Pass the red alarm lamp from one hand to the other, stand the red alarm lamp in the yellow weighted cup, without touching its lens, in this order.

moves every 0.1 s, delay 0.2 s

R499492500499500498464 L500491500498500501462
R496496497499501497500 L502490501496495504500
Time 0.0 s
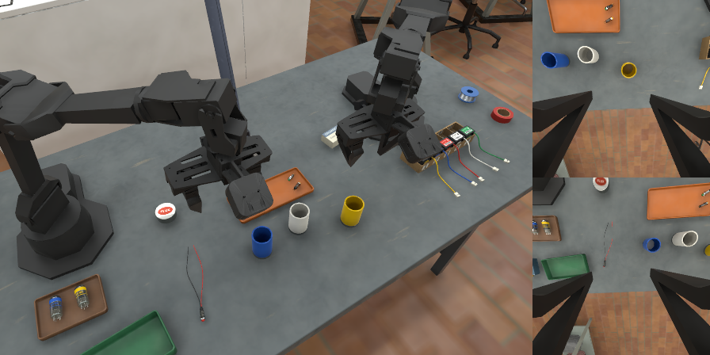C549 R483626345498600500590502544066 L547632372501600502590498543066

R492503491499503497500 L504487502494488509500
R487515483499505497500 L507484504492476516500
R481524475499507496500 L511478505491465524500
R478534469499509496500 L513475505491458530500
R476540466499510496500 L513475505494455535500
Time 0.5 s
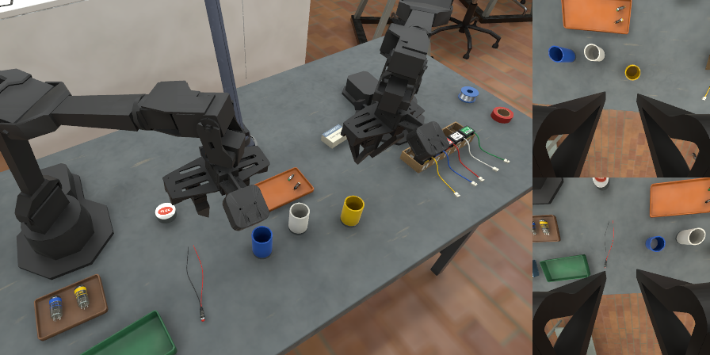C549 R481633341498600500591502541030 L547632373489599497579511561028

R476544466499511496500 L512475506497454538500
R476546466498511496500 L511475507501454541500
R477550468499510496500 L511475507504456542500
R479555470499509497500 L511475507508458544500
R483557474499507498500 L511475507511462545500
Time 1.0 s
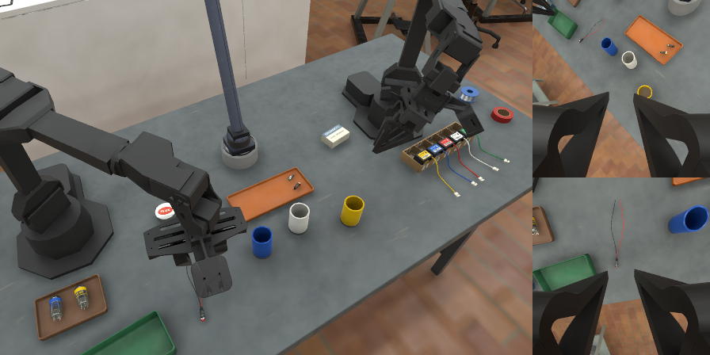C549 R471656327499600500596501527030 L552625375448582475508534594028

R487557480 L511476506513466545500
R490552486500503499500 L510478506513472541500
R493541489 L508480506512479534500
R495526492 L504483505508487524500
R498513495 L502486504
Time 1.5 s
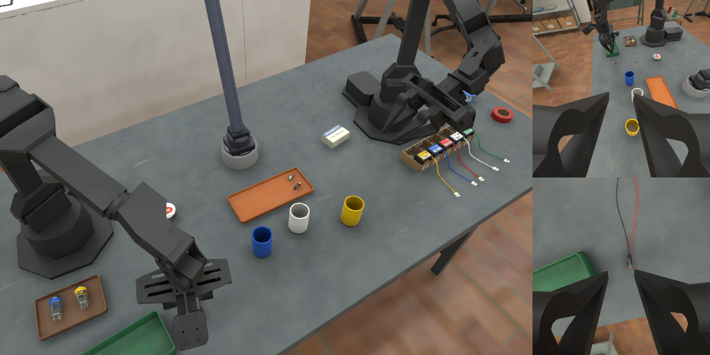C549 R466677320500600500598500521030 L556620377424553462458505590028

hold
L500490503499498504500
hold
hold
R508502498499500498500
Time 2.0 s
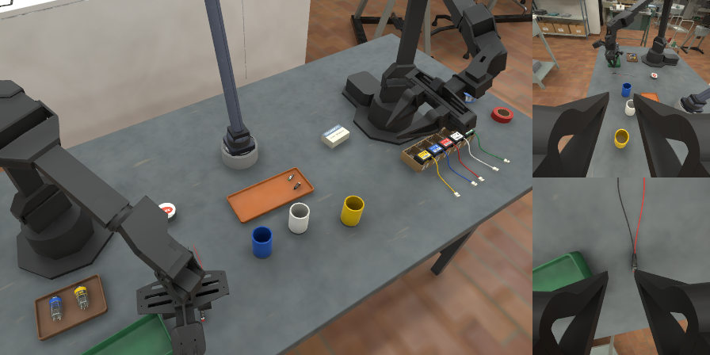C549 R466680320500600500598500521030 L556620377421548461455498589028

R519508498498501497500
R523517499
R520523502499500498500
R512521503499499499500
R507512501
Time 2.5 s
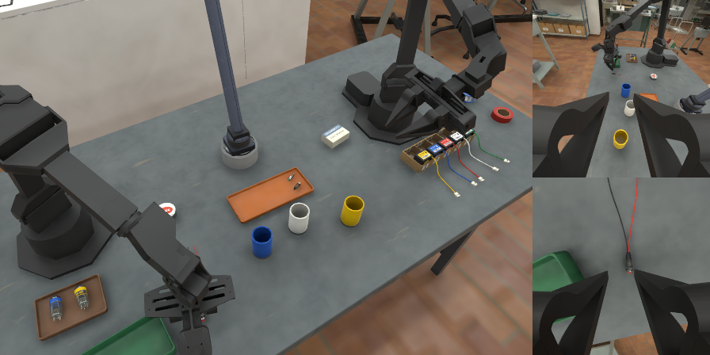C549 R469686320500600500598500520030 L556620378421548461454498589028

R505504500499500499500
R503499500
hold
R503498501
R503501503500500499470
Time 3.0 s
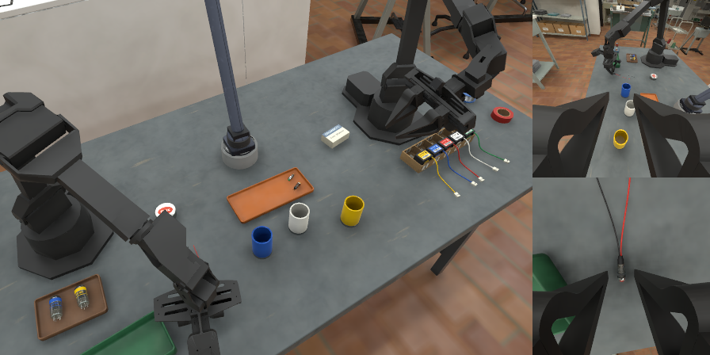C549 R471690320500600500598500520030 L556620378421548461454498589028

R503502503
R503501503
hold
hold
hold
hold
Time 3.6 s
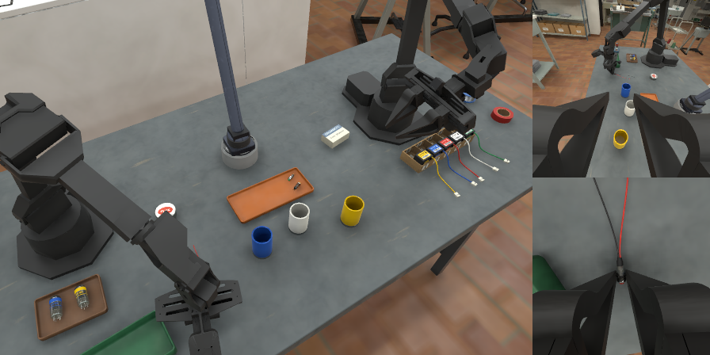C549 R471691321501600500598499520010 L556620378421548461454498589028

R503488499499501499500
R506473496499502496500
R507454495499504495500
R510434494499505492500
R514424497501510488500
R519421505505516484500
R529427517511524479500
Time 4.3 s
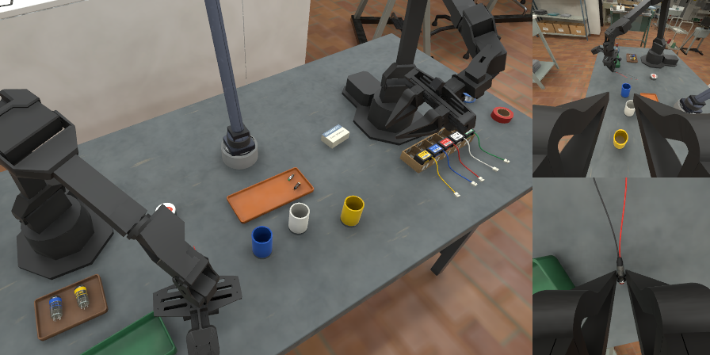C549 R471681321502600501599498517010 L556620378421548461454498589028

R539437530517531475500
R546446539523536473500
R552449543528538472500
R554450546532538473500
R554452546536536474500
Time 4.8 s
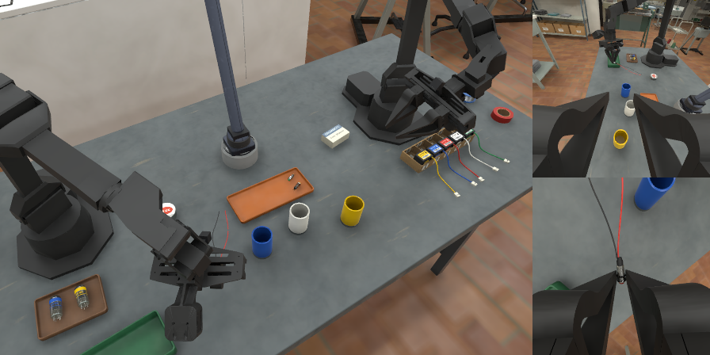C549 R485659331534592517591472469010 L556620378421548461454498589028

R554455545540534477500 L494496497
R554459544543532479500 L484505491498500500500
R554463542542527482500 L467513483497501500500
R555468541536521484500 L451518476496502501500
R550477536528515488500 L441521471495502502500
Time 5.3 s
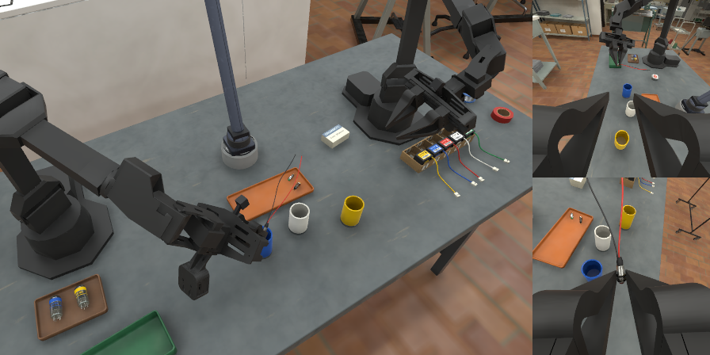C549 R506645348570562535556482419010 L553622375422548460454499589028

R541484530518509492500 L437522469
R529486520510505494500 L443519472
R517488510 L453514476496500502500
R510488504 L467506483
R506488501501501497500 L481498488
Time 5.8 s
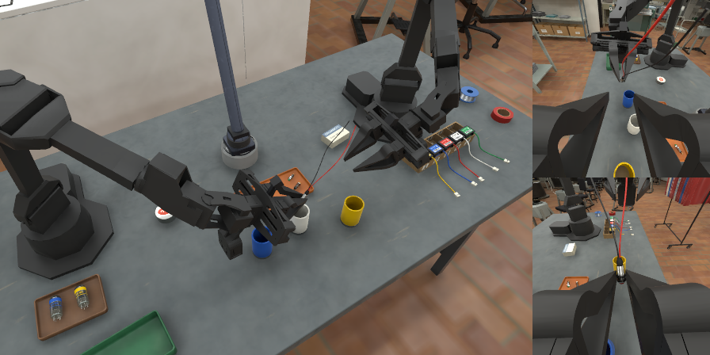C549 R520643359579547539544500410010 L533633366421547461455500590028

hold
hold
L496490496
L492497498496500499500
L486503498496499498500
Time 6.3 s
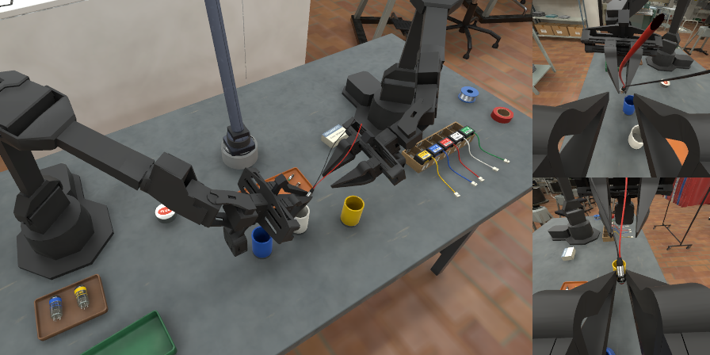C549 R521643359580546539543500410010 L528637363421546460455500589028

L480503496496499498500
L478500494496499499500
L483496493
hold
hold
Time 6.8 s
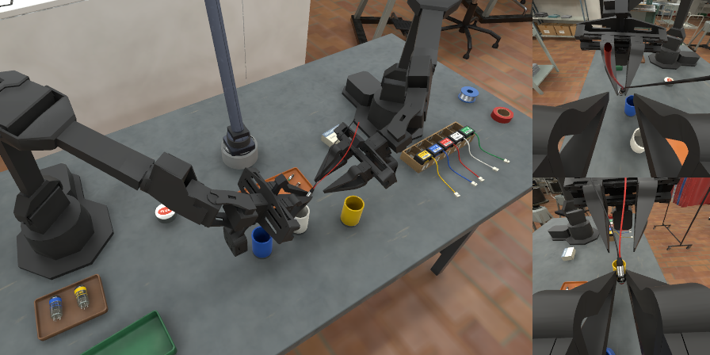C549 R521643359580546539543500410010 L523640362423548458454504589028

L496488496497500502500
hold
hold
hold
L495489498498500502472
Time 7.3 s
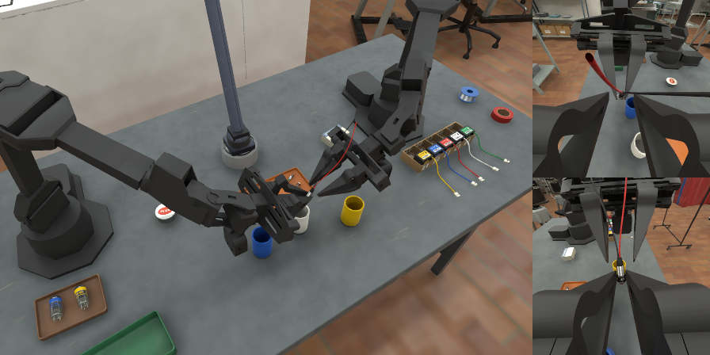C549 R521643359580546539543500410010 L522641361423547457453504588028

hold
hold
hold
hold
hold
hold
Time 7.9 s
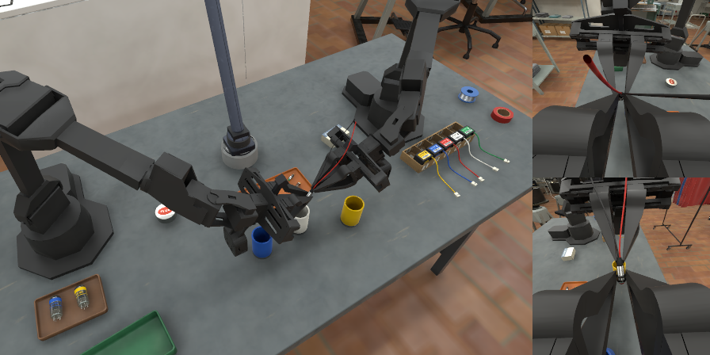C549 R521643359580546539543500410010 L521641361423547457453504588005

hold
R503488502501500497514
hold
hold
hold
R497487499
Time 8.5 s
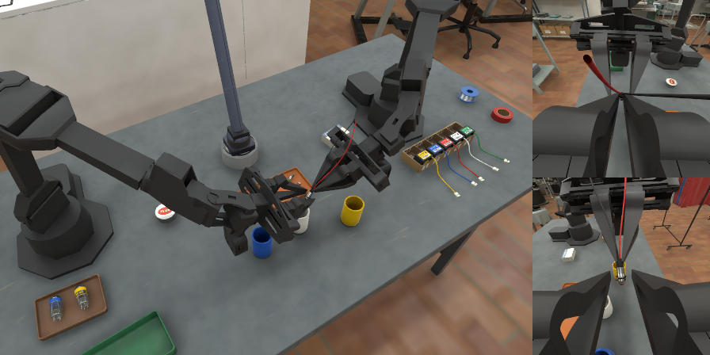C549 R521642359580545539543501410024 L521641361423547457453504588004

R486482494
R472474487499500498500 L501488500499500499500
R459464478 L511487505501500495500
R451458473499501496529 L523488512504501488500
R447459473 L537489519507502480500
R450463476 L549494524510502473500
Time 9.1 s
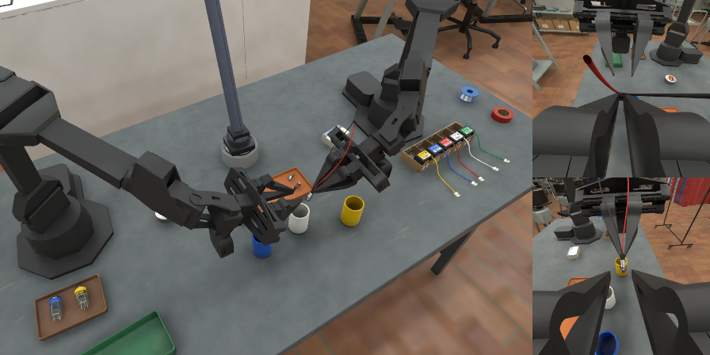C549 R511638355580546539544501410028 L523643363426554461454501589004

R458468481 L557501527512503469500
R470475488 L557514527512503469500
L550531524511502475500
L538538518507501482500
R496488500 L526537514505500490500
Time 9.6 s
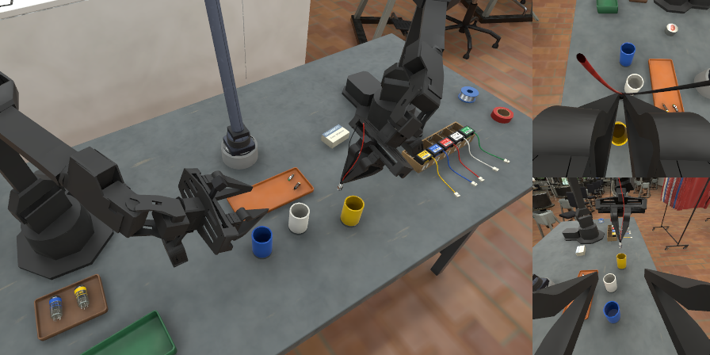C549 R496630347580545539543501410053 L542651374451584478458500591004

L516526508502500495500
L509514503
hold
hold
hold
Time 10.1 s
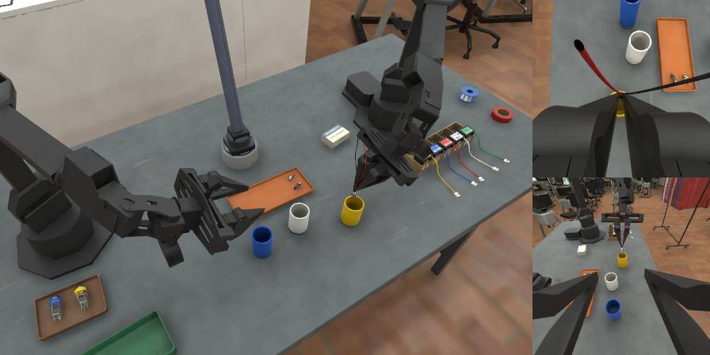C549 R496630348580545540544501410053 L549661378459590483459499591004

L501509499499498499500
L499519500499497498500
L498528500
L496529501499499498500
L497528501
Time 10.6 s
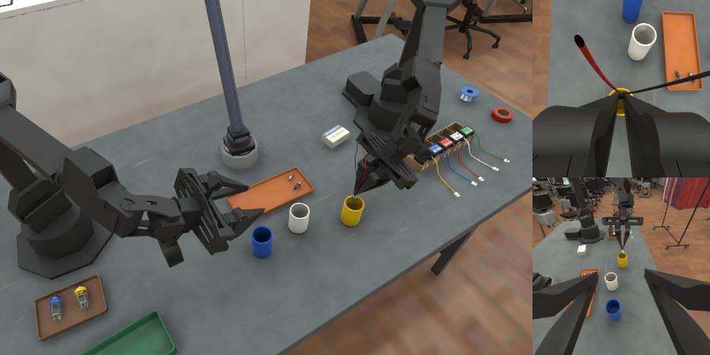C549 R496630348580545540544501410053 L550667378461590481456500590005

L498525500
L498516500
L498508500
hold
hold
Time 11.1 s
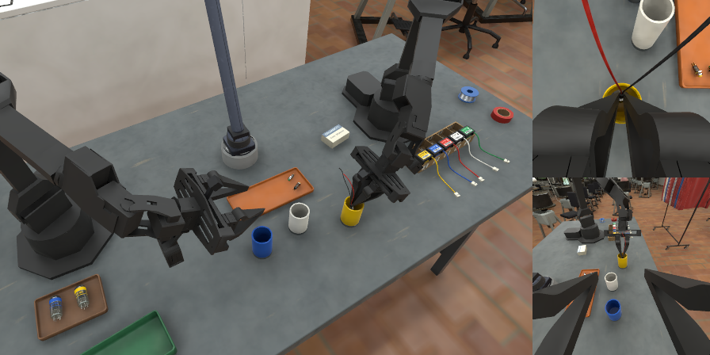C549 R496630348580545540544501410053 L550676379463591481456500590005

hold
L496500499
L495502499
L494504499499501501500
L494504499
hold
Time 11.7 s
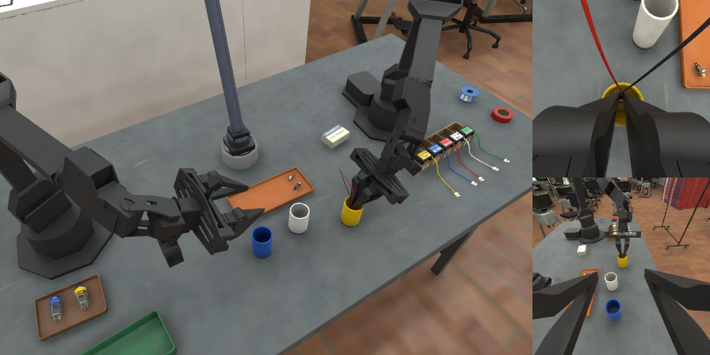C549 R496630347580545540544501410053 L549678378463591481456500590005

hold
hold
L497498500
L499493496498500501500
hold
hold
hold
L499493496
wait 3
L499493496498500501510
L499493496498500501504
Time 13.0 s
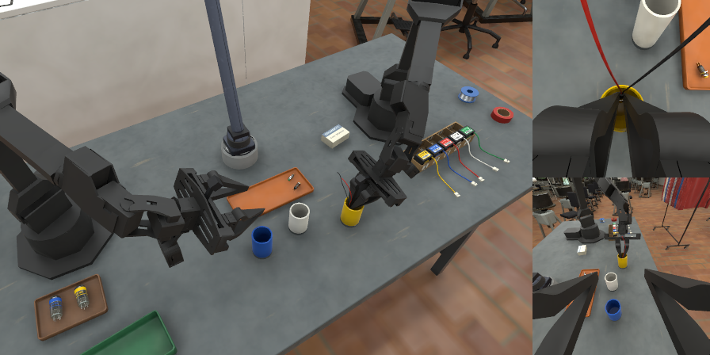C549 R496630347580545540544501410053 L549679378462591481456500590005

hold
L500485495
L502472494496499502500
L506458494
L510446495494498502540
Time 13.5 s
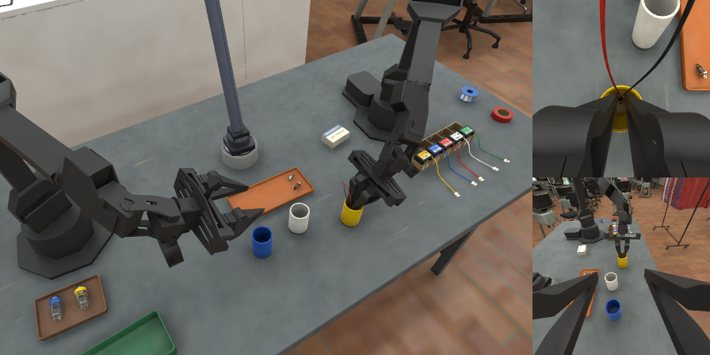C549 R496630347580545540544501410053 L548679379462591483456499590007

L518439499495499502540
L524434504495499502540
L529430507495500502536
L531429509495500501500
L528435509
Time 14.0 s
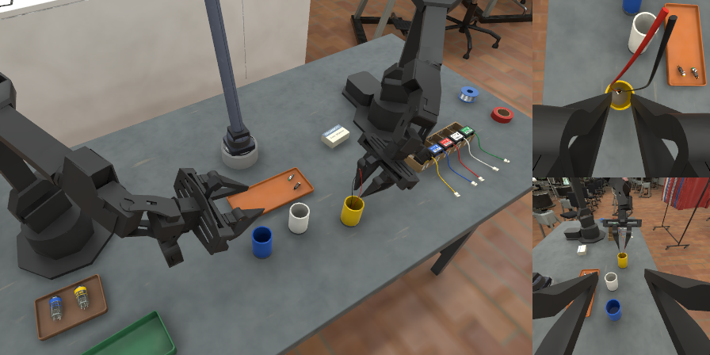C549 R496630347580545540544501410053 L554662381461590481456500590030

L523445507
L516459504496501500500
hold
hold
L502485497
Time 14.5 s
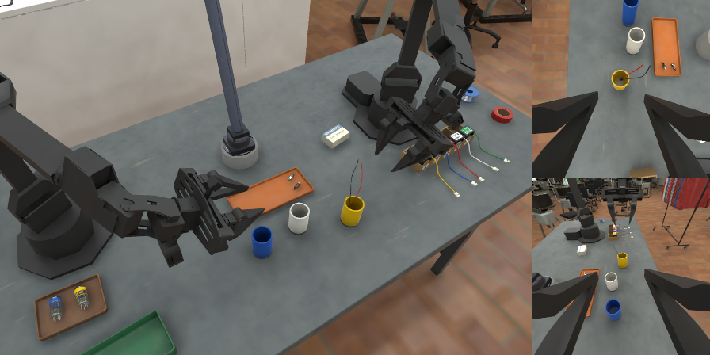C549 R496630347580545540544501410053 L563645385461590481456500590053

hold
hold
hold
hold
hold
